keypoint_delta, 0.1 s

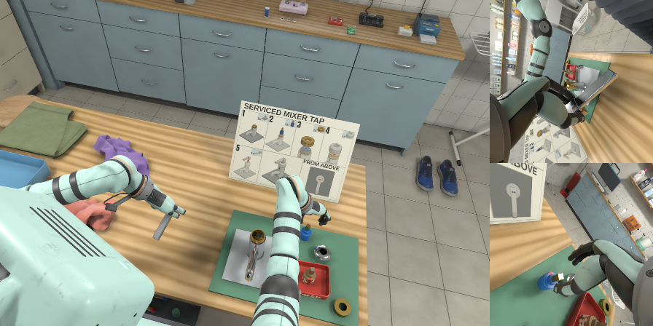R 263 898 587, 0 100 0, 100 0 6, 50, tips 13 8 105, 18 71 105, 4 70 105. L -153 790 533, 19 91 37, -89 0 46, 19, tips 12 -21 105, 17 -52 106, 4 -53 105. Base. Camera 1001, 4 74 68, 100 -6 0

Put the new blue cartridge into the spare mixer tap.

R500500500495500500504500500t500500500i500500500 L500500500513500493486500507t508459478i499528486m501514494 B500500500
